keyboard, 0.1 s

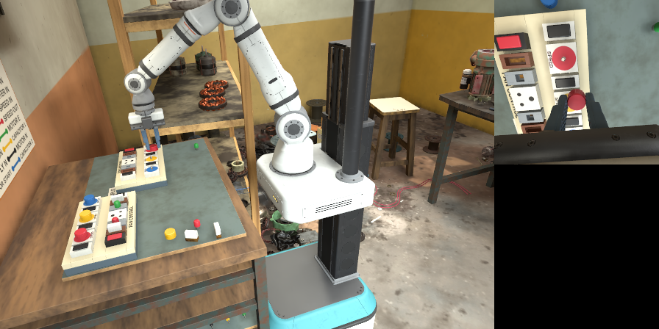R -362 463 1052, 1 100 0, 96 -1 28, 26. Base. Camera 566, -3 47 88, 100 7 0

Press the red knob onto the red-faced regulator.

> a8 w13 x9
